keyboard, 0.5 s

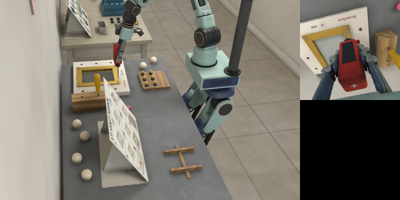R -143 907 1614, -27 96 -6, 22 0 -97, 41. Base. Camera 1109, 2 59 80, 100 -3 0

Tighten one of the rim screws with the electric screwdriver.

> a1 f20 x10
